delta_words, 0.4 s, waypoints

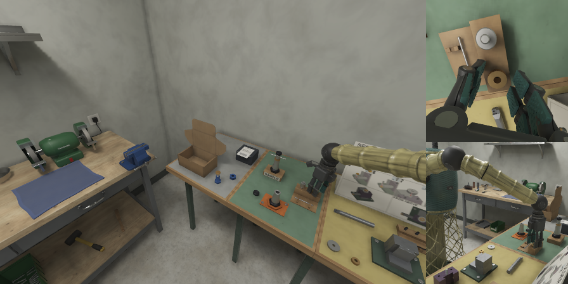R 530 657 611, 0 100 -1, 90 0 43, 48. Camera 724, 0 52 85, 100 0 0

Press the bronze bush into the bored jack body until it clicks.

R down 6 near 1
